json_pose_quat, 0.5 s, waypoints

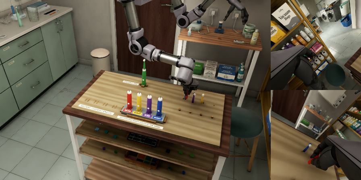R 418 -145 121, 1 7 -100, 6 100 7, 1, tips 15 38 124, 21 54 125, 5 54 126, -12 43 56, -28 40 51. L 521 278 461, 0 0 -100, -100 0 0, 96, tips 15 12 123, 26 -105 124, 5 -106 125, -16 -106 122, -40 -102 103. Base. Camera 755 -1282 953, -43 69 -58, 85 53 0
{"right": {"position": [0.418, -0.145, 0.121], "rotation": [0.005, 0.030, 0.999, 0.037], "gripper": 0.001, "thumb": [0.015, 0.038, 0.124], "index": [0.021, 0.054, 0.125], "middle": [0.005, 0.054, 0.126], "ring": [-0.012, 0.043, 0.056], "little": [-0.028, 0.040, 0.051]}, "left": {"position": [0.521, 0.278, 0.461], "rotation": [0.000, 0.707, -0.707, -0.001], "gripper": 0.096, "thumb": [0.015, 0.012, 0.123], "index": [0.026, -0.105, 0.124], "middle": [0.005, -0.106, 0.125], "ring": [-0.016, -0.106, 0.122], "little": [-0.040, -0.102, 0.103]}, "base": [0.000, 0.000, 0.000]}

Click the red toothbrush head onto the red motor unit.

{"right": {"position": [0.418, -0.144, 0.120], "gripper": 0.000, "thumb": [0.017, 0.058, 0.116], "index": [0.020, 0.042, 0.120], "middle": [0.005, 0.042, 0.120], "ring": [-0.012, 0.042, 0.056], "little": [-0.027, 0.040, 0.051]}, "left": {"position": [0.520, 0.278, 0.461], "rotation": [0.000, 0.707, -0.707, 0.000]}, "base": [-0.070, 0.043, -0.164]}
